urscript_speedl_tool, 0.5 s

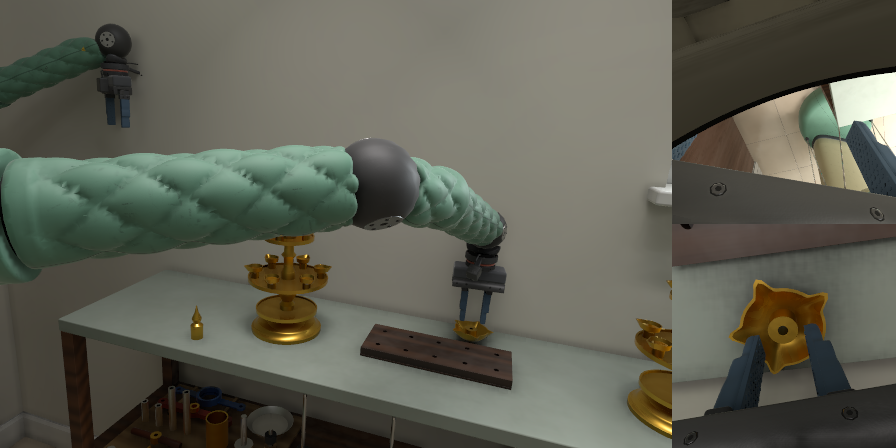R 339 443 975, -1 100 0, -97 -1 23, 34. L -598 69 1303, 0 100 0, 66 0 -75, 110. Base. Camera 500, 1 24 97, 100 -6 0

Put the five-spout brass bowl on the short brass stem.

speedl(in_tool([-0.001, 0.000, 0.011, 0.00, 0.00, 0.00]), a=5) # right
rq_move(176) # right
speedl(in_tool([0.001, 0.000, 0.000, 0.00, 0.00, 0.00]), a=5) # left
rq_move(0) # left
set_base([0.000, 0.000, 0.000])
